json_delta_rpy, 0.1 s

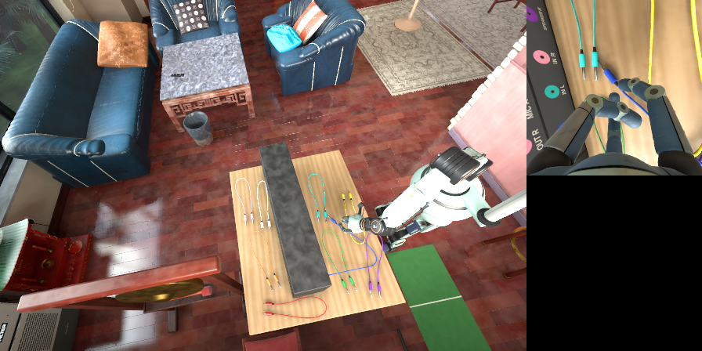R 545 53 50, 36 -48 -80, -50 63 -60, 23, tips 0 28 102, 14 8 147, -13 7 147. Base. Camera 918 402 1254, -2 -51 -86, -98 20 -9

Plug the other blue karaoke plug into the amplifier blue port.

{"arm": {"position": {"x": 5.8, "y": -3.2, "z": -4.0}, "rotation": {"roll": 0.3, "pitch": -0.5, "yaw": -3.1}}}
